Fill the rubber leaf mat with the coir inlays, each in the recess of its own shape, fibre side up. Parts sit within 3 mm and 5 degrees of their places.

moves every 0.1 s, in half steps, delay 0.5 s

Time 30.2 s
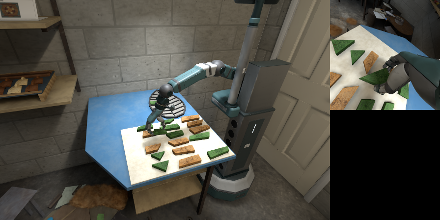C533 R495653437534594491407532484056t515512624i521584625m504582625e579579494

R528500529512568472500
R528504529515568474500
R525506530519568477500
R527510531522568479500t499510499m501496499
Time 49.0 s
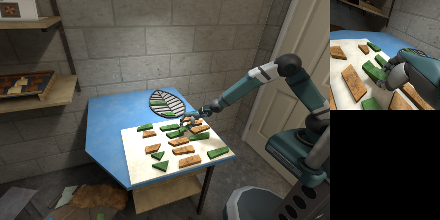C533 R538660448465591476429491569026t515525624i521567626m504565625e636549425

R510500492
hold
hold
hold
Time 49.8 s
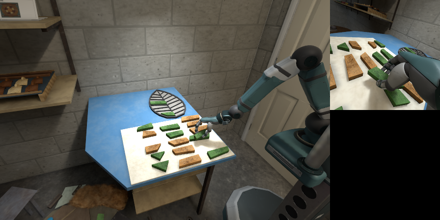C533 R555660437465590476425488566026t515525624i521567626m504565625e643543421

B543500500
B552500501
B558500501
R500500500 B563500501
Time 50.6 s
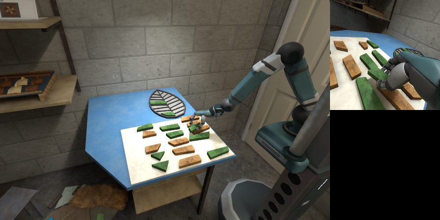C533 R547660460465590476425488566026t515525624i521567626m504565625e635543444

B563500500
B557500500
B550500501
B541500501
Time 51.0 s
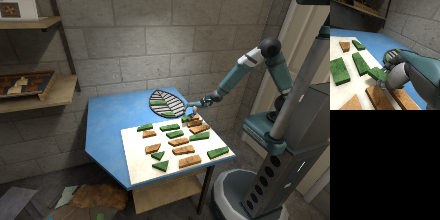C533 R538660487465590476425488565026t515525624i521567626m504565625e626543471

B531500501
B520500500
B509500500
hold
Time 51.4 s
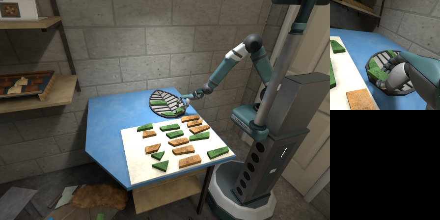C533 R530660510465590476425488565026t515525624i521567626m504565625e618543494

hold
hold
hold
hold
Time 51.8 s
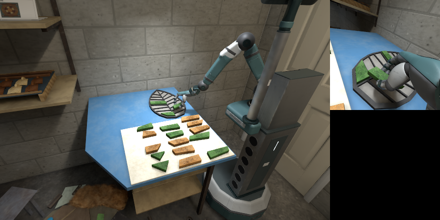C533 R527660519465590475425489565026t515525624i521567626m504565625e615543503

hold
R510502482497498501500
R518508464494498501500
R518516464494498501500
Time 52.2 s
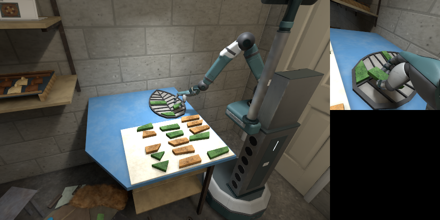C533 R527660518465590476425488565026t515525624i521567626m504565625e616543503

R513524475
R506520487
hold
R501500498500500500500
hold
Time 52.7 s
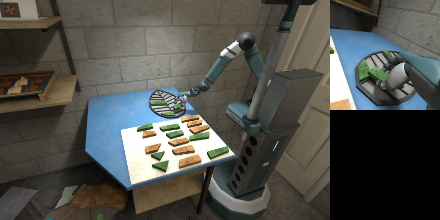C533 R530661514465590473425489565026t515525624i521567626m504565625e615543501

hold
R500506500501498498500
R503514499
R503520499
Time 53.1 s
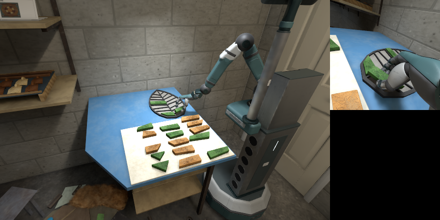C533 R531664511465589472424490564026t515525624i521567626m504565625e614544501

R503520499
R500518500
R500516500t501508499i499493498m500499500
Rt500503500i500497500
Rt500499500i500501500m500501500
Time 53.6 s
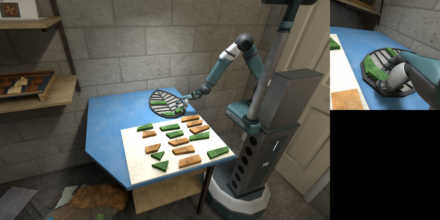C533 R531666511466590472424490564026t515525624i521567626m504565625e612545501

Rt500496500i500503500m500503500
Rt500494500i500504499m500505500
Rt500492500i500507499m500508500
Rt499492500i500504499m500507500
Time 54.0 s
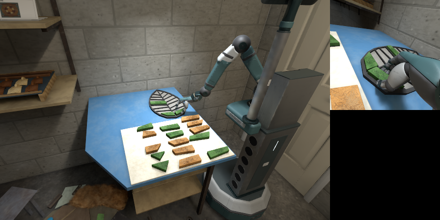C533 R531669511465590472424490564026t516525624i521568626m504565625e610547502

Rt499492501
Rt499498500i500499500m500501500
R500490500t500502500m500500501
R500480500t500504500
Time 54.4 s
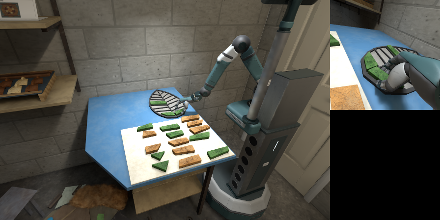C533 R531669511466590472424490564032t516523624i521572626m504569625e610547502

R500468500
R500464500
R500468500
R502478501
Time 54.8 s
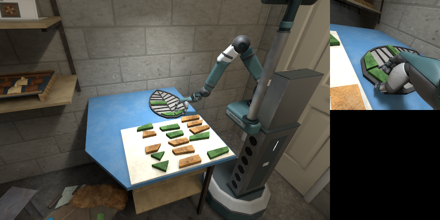C533 R531670511466590472424490564043t515516624i521575625m504575625e610547502

hold
R500496500
hold
hold
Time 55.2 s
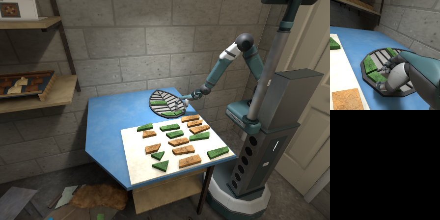C533 R531663511466590472424490564039t515520624i521574625m504574626e615543500

R505500486505492496500t500494500i500506500m500506500
R511502471509484494500t500482500i500518500m500518500
R519502452513476492500t500475500i500528500m500523501
R526502442515470489500t500467494i500533493m500530496
R531504434519466486500t500477494m500520496
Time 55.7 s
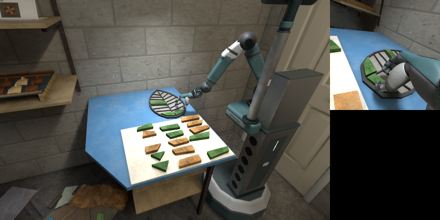C533 R531661511466590472424490564039t515520624i521574625m504574626e617542500

R535504432519464486500t500484493m500516494
R537504433521462488500t500493497
R538502434520462489500t500497498
R542502436520462489500i500501500
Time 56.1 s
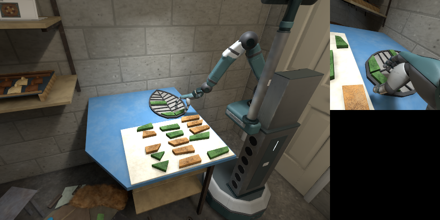C533 R534662504473593475416490553083t515499625i521599626m504595626e619540497

R542502439518462488500
R540502445517464490500
R538500453516468491500
R530500465512474494500
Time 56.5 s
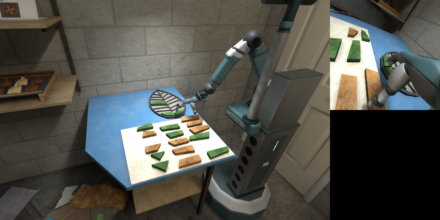C533 R542663492487598485404492527096t515479618i521614619m504615620e623538492

R522500476508484496500
R510500485504492498500
R505500493
hold
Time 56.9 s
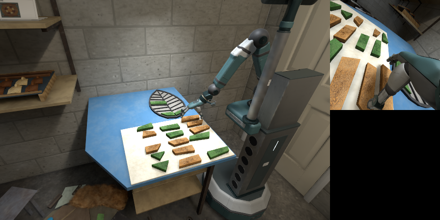C533 R551663481497600496400497500096t516479618i521615619m504615620e628536489

hold
R498508499
R498516499
R498524499
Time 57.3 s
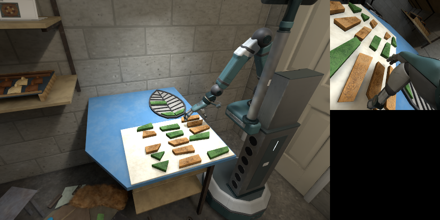C533 R555663477500600501401500489096t516479618i521615619m504615620e629535488

R500528500500502500500
R500524500
R500518500
hold
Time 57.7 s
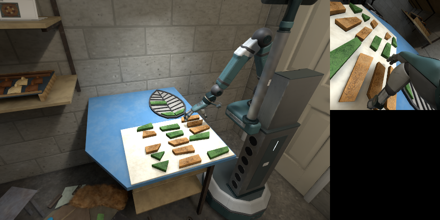C533 R555664477500600501401500489096t516479618i521615619m504615620e627536487

R503502499500500500500
hold
R500500500t500509505i500488506m500488505
Rt500511506
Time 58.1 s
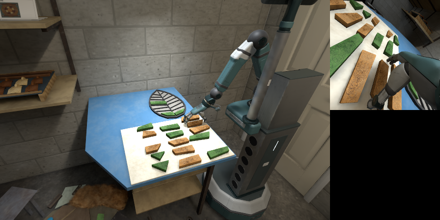C533 R555669477500600501401500490096t516479618i521615619m504615620e622538487

Rt500509505i500488505m500489504
Rt500509503i500502499m500492501
Rt500502500i500498501m500502500
Rt500506501i500495502m500501500
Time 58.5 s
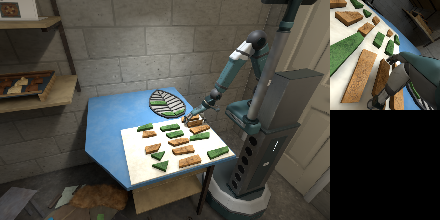C533 R555670477500600500401500490096t516479618i521615619m504615620e622538487

Rt499509502i499490504m500499501
Ri499491503
Rt500509503i500490503m500497501
hold
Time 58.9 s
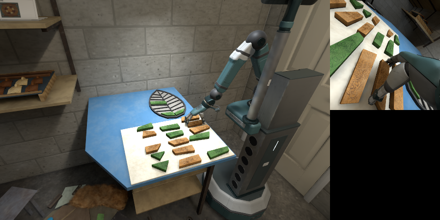C533 R555670477500600500401500490096t516487623i521608623m504604624e622538487

Ri500492503
hold
hold
R502482501
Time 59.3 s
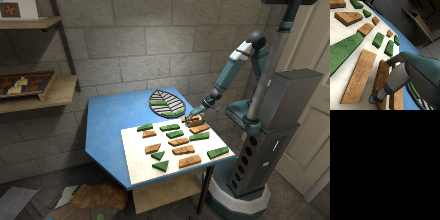C533 R555670477500600500401500490096t515487622i521606624m504605625e622538487

R501460496
R497452476500494500500
R497460452500488500500t502511503i499494502
R499476421500480500500
R502490399499474502500
